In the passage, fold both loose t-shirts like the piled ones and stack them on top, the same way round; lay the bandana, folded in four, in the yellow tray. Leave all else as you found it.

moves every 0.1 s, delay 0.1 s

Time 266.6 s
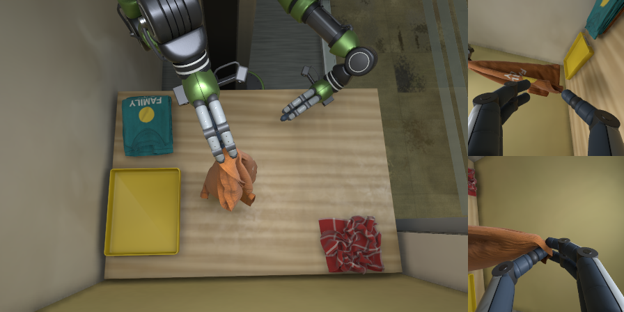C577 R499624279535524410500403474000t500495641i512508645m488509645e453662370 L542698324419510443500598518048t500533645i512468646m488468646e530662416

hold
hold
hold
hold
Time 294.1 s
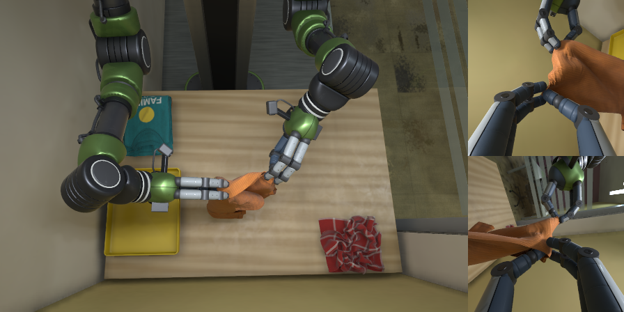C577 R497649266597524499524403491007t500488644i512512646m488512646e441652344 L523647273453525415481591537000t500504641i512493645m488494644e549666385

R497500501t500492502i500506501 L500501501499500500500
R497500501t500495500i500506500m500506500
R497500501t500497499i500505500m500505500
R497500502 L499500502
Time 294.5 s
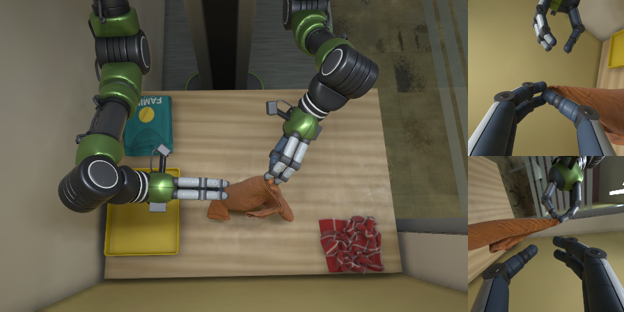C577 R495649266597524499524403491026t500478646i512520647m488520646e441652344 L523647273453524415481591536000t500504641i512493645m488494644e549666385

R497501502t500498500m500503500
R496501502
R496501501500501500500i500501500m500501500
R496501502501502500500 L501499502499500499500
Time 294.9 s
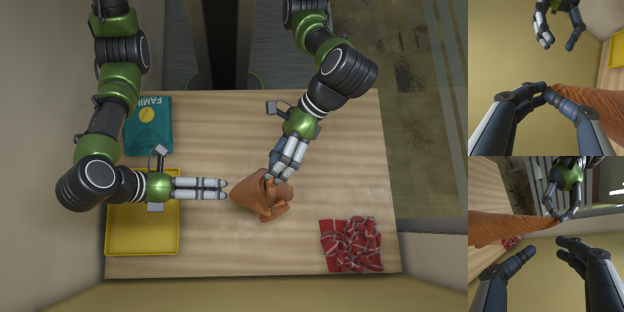C577 R494649266597524499524403491031t500476645i512523647m488524647e441652344 L523647273453524415481591536000t500504641i512493645m488494644e549666385

R496502503501503501500 L502498502498499498500
R495503504502504501500 L503497502497498497500
R494504505503506501500 L503496503497498496500
R494505506504508501500 L504495503497497495500
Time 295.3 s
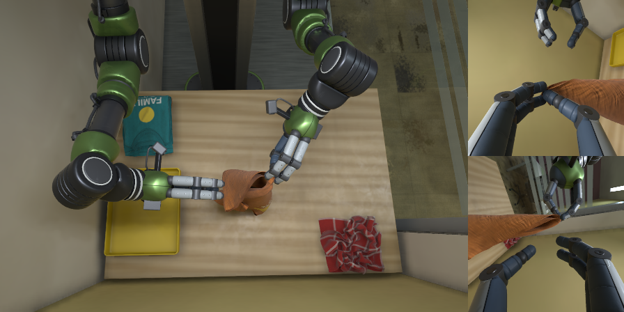C577 R493650266597525495524404488031t500475645i512524647m488524647e440654347 L524646273454523414483592534000t500504641i512493645m488495644e549666386

R493505507504509502500 L505493503496497494500
R493507508505510501500 L506492503495496494500
R493507509505511501500 L507492504495496493500
R493508510506512500500 L507492504495495493500
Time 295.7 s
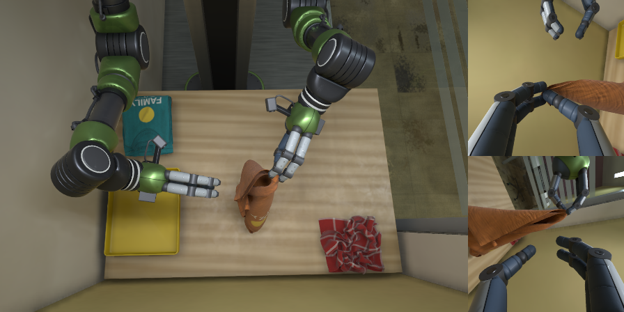C577 R490652268595527486524405480031t500475645i512524647m488524647e439657352 L526643274460522411489595529000t500504641i512493645m488495644e549666388

R493508510507513500500 L507492504495495493500
R493509511508513498500 L506492504495495493500
R493509511509513497500 L506492504495496493500
R494510511509513496500 L506492504495496493500
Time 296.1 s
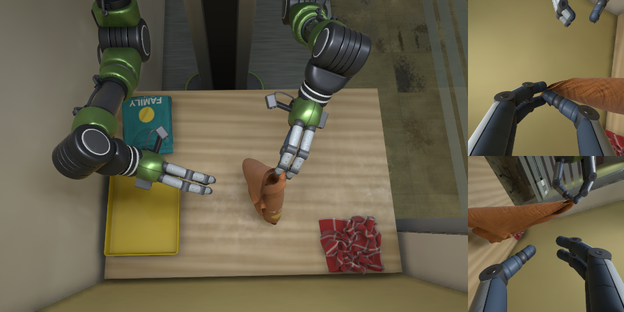C577 R488654271592528475520407470031t500475645i512524647m488524647e439659358 L528640275466520408495597524000t500504641i512493645m488495644e549666389

R495511511509513496500 L506493503496496494500
R496511511510512495500 L505494503497497495500
R496511510510511494500 L504495503497498496500
R497512509510510494500 L502497502498498497500
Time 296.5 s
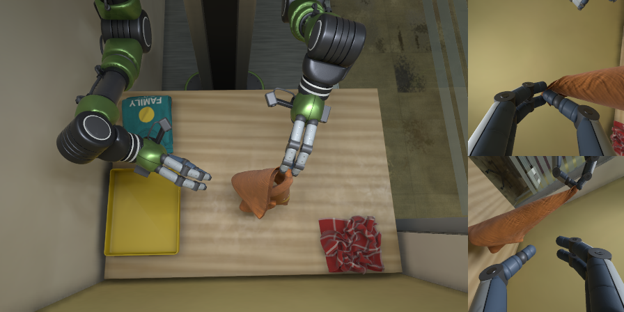C577 R486658274588527462508411455031t500475645i512524647m488524647e438663367 L531637276472518406502598518000t500504641i512493645m488495644e548666391

R498513509511508493500 L502499502498498497500
R499513508511507493500
R500514508511506493500
R501515508512506492500 L500500501
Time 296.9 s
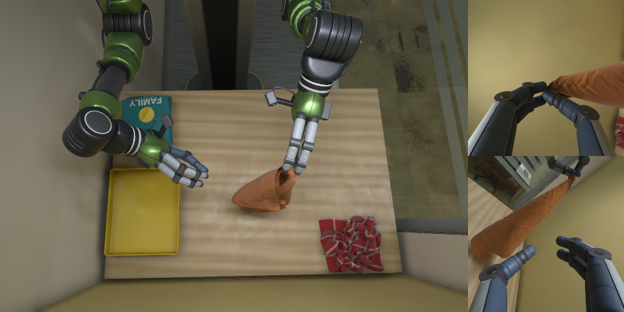C577 R485663277586526457495418443031t500475645i512524647m488524647e438664373 L531637276474517405505599516000t500504641i512493645m488495644e548666392

R502517509512506492500
R502519509512506492500
R502520509512506492500
R503522508513506492500
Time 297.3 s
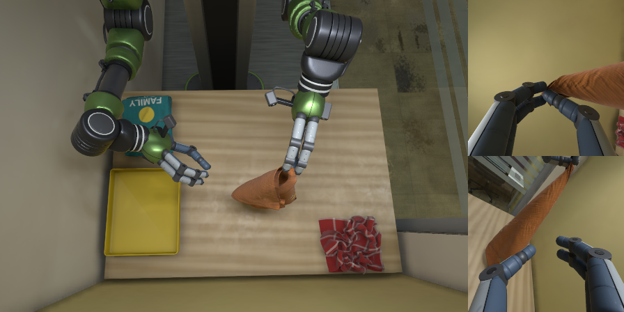C577 R485668279585524454485427433031t500475645i512524647m488524647e438665376 L531637276474517405505599516000t500504641i512493645m488495644e548666391

R503523508513506491500
R504526508513505491500
R504527509513505491500
R505527509514505491500
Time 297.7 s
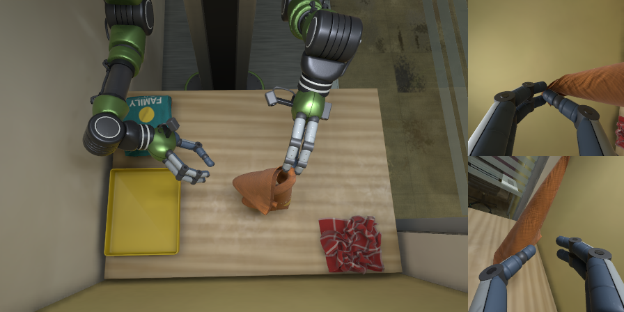C577 R487677282585523452471443423031t500475645i512524647m488524647e438665381 L531637276474517405505599516000t500504641i512493645m488495644e548666391

R506528509514505491500
R507529509514505491500
R507531509514505491500t500501500i500499500m500499500
R507532509515505490500
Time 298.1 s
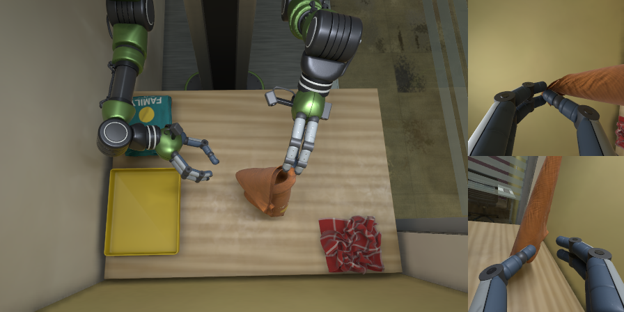C577 R489687285584522450461461417031t500475645i512524647m488524647e438666384 L531637276474517405505599516000t500504641i512493645m488495644e548666391

R508532509515505490500
R508529508514504491500
R507526507512503493500t500499500
R505520505509503494500
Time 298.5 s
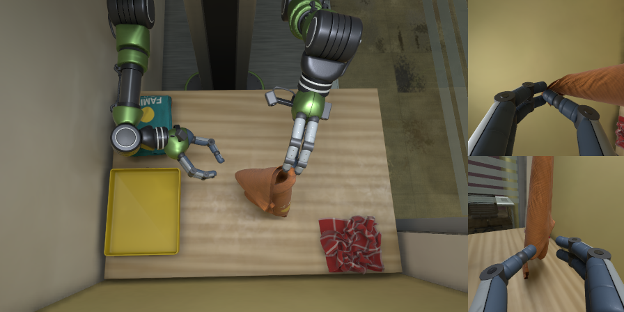C577 R491697287584521449453480414030t500476645i512523647m488523646e438666385 L531637276474517405505599516000t500504641i512493645m488495644e548666391

R504515504507502496500
R502509503
R501504502502500499500
hold
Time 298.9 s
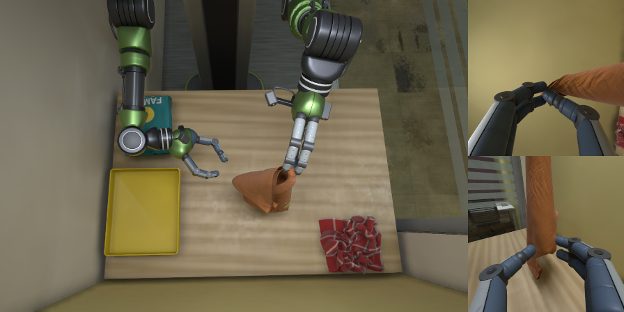C577 R493703289583521449450491414030t500475645i512523647m488523646e438666385 L531637276474517405505599516000t500504641i512493645m488495644e548666391

hold
hold
hold
hold
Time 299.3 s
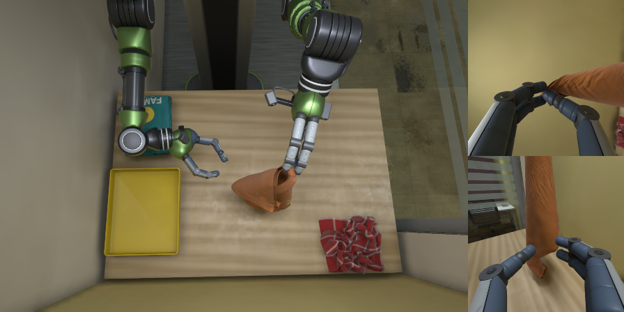C577 R493703289584521449450492414031t500475645i512523647m488523646e438666385 L531637276474517405505599516000t500504641i512493645m488495644e548666391

hold
hold
hold
hold
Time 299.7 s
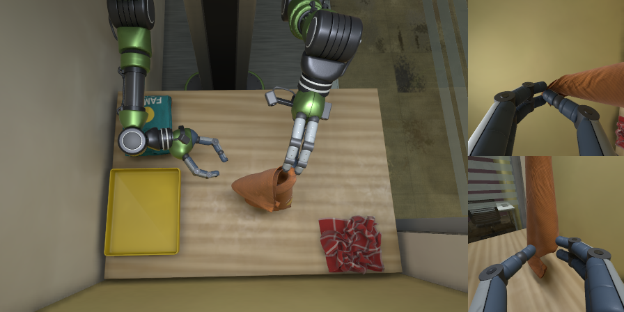C577 R493703289584521449450492414031t500475645i512523647m488523646e438666385 L531637276474517405505599516000t500504641i512493645m488495644e548666391

hold
hold
hold
hold
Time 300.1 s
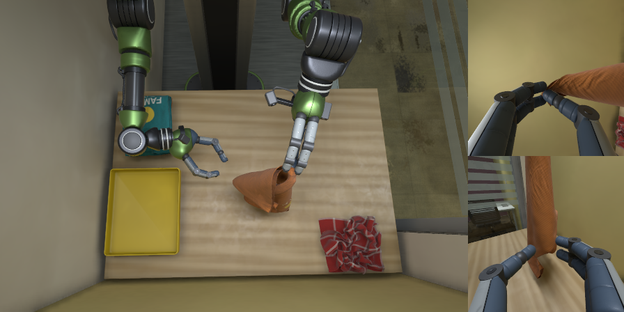C577 R493703289584521449450492414031t500475645i512523647m488523646e438666385 L531637276474517405505599516000t500504641i512493645m488495644e548666391

hold
hold
hold
hold
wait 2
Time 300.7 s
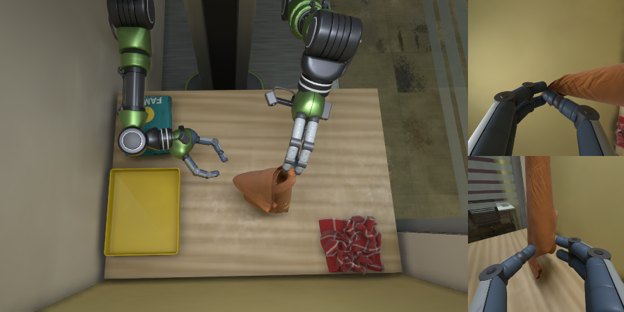C577 R493703289584521449450492414031t500475645i512523647m488523646e438666385 L531637276474517405505599516000t500504641i512493645m488495644e548666391

hold
hold
hold
hold
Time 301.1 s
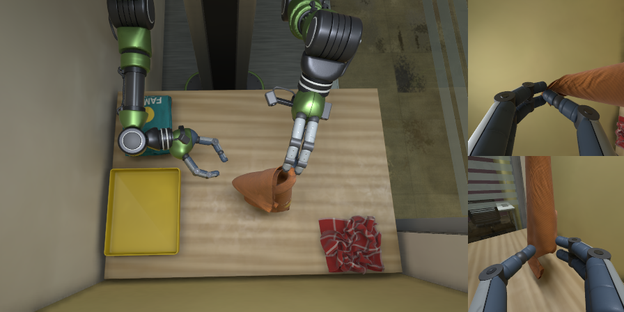C577 R493703289584521449450492414031t500475645i512523647m488523646e438666385 L531637276474517405505599516000t500504641i512493645m488495644e548666391

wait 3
L500501501500501499500
L500501501500502499500
L501500501499503497500
L501500501498504496500
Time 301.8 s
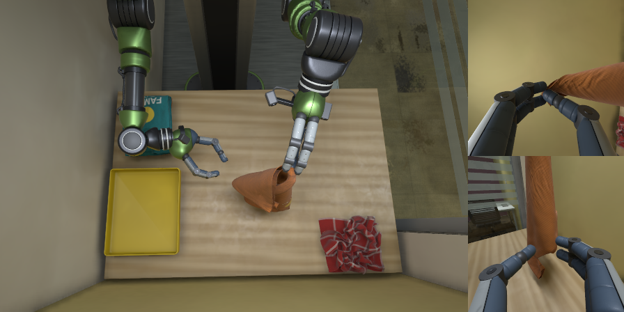C577 R493703289584521449450492414031t500475645i512523647m488523646e438666385 L531637276473517405506598516000t500504641i512493645m488495644e548666391

L502500501498505495500
L501500502498506494500
L501500502497506493500
L501500502497506493500
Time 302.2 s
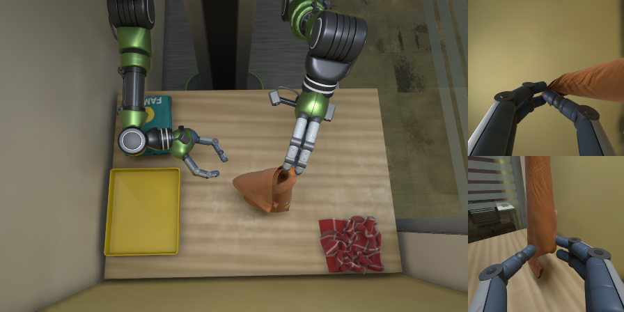C577 R493703289584521449450492414031t500475645i512523647m488523646e438666385 L531636276468517407514598513000t500504641i512493645m488495644e549666391

L502501501497506494500
L502501501497506494500
L502501501497506494500
L501500502497507493500
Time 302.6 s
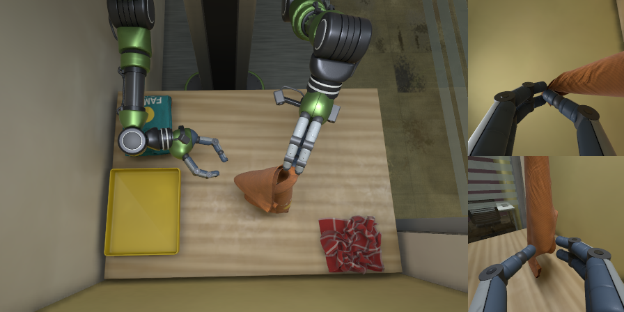C577 R493703289584521449450492414031t500475645i512523647m488523646e438666385 L532636276462516409522597508000t500504641i512493645m488495644e549666391

L501500502497507493500
L501500501496506494500
L501500501496506494500
L501500502496506494500
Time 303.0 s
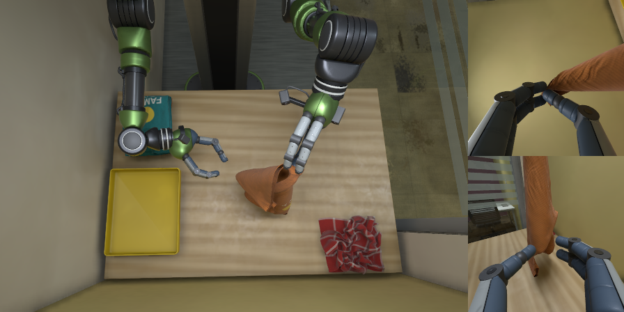C577 R493703289584521449450492414031t500475645i512523647m488523646e438666385 L532636276457516411530595503000t500504641i512493645m488495644e549666391

L502500502496506494500
L502500502496506494500
L501501501496506494500
L501500501496506494500
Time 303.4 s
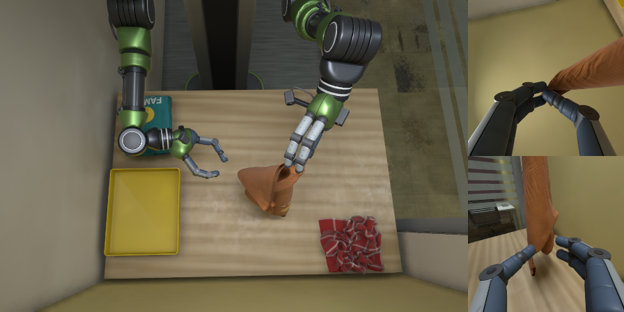C577 R493703289584521449450492414031t500475645i512523647m488523646e438666385 L533636277451515414538592495000t500504641i512493645m488495644e549666392

L501500501496506494500
L501500502496506494500
L501500502495506494500
L501500502495506494500
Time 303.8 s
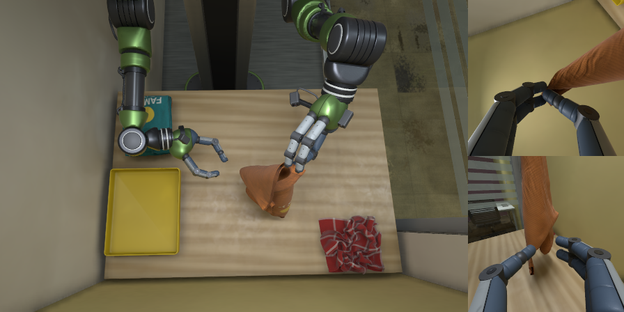C577 R493703289584521449450492414031t500475645i512523647m488523646e438666385 L533636277446515417543589489000t500504641i512493645m488495644e549666392

L501501501495505495500
L501501501495505495500
L501501501495506495500
L501500502495506494500
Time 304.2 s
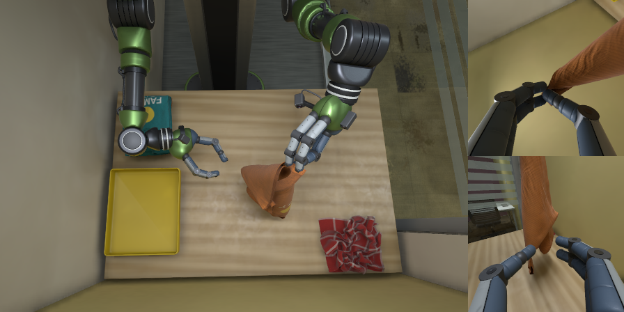C577 R493703289584521449450492414031t500475645i512523647m488523646e438666385 L533636277441514421549585479000t500504641i512493645m488495644e549666393

L501500502495506494500
L501500502495505495500
L501500501495506495500
L501500501495506495500
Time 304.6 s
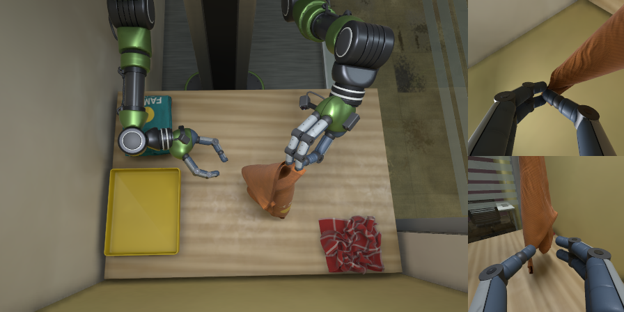C577 R493703289584521449450492414031t500475645i512523647m488523646e438666385 L533636277436514424552580470000t500504641i512493645m488495644e549666393

L501500501494506495500
L501500502494505495500
L500500502495505495500
L500500502495506496500
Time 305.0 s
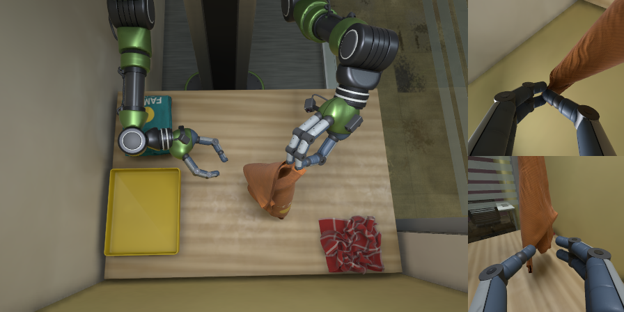C577 R493703289584521449450492414031t500475645i512523647m488523646e438666385 L534636277432513428555575462000t500504641i512493645m488495644e549666393

L501500501495506496500
L501501501494506496500
L501500502494506495500
L500500502494506495500
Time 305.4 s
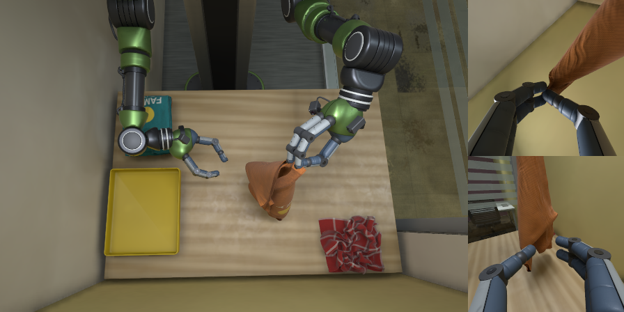C577 R493703289584521449450492414031t500475645i512523647m488523646e438666385 L534636278427512433556568452000t500504641i512493645m488495644e549666393

L501500502495506496500
L501501502495506496500
L501501502495506496500
L500500502494506496500
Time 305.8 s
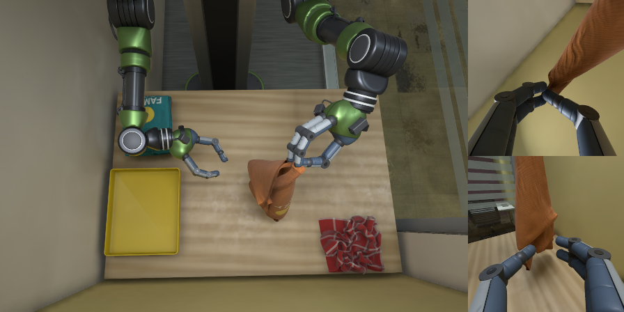C577 R493703289584521449450492414031t500475645i512523647m488523646e438666385 L534636278423512437555563445000t500504641i512493645m488495644e549666392

L500500502494506497500
L501500501494506497500
L501500501494506497500
L500500502494506497500
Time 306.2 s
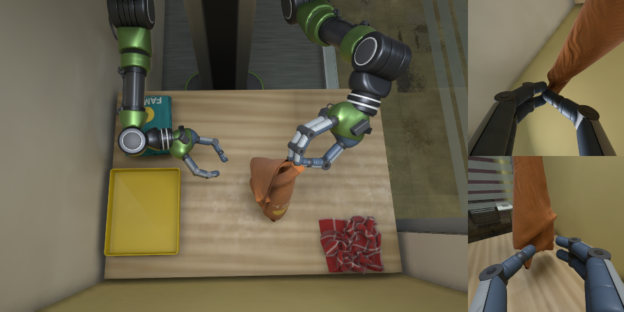C577 R493703289584521449450492414031t500475645i512523647m488523646e438666385 L534636278419512442553556437000t500504641i512493645m488495644e550666392

L500500502494505497500
L500501502495505497500
L500501501496504498500
hold
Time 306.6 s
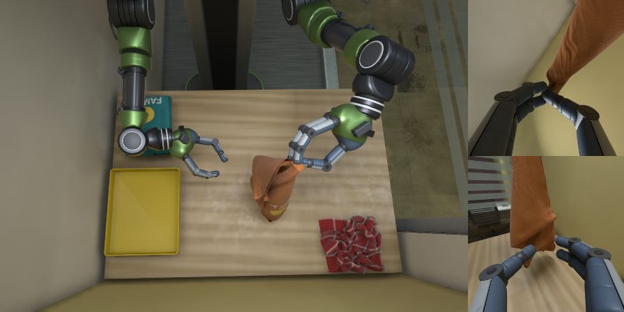C577 R493703289584521449450492414031t500475645i512523647m488523646e438666385 L534635279416511447551549429000t500504641i512493645m488495644e550666391

L500500501
L500500502499501500500
hold
hold
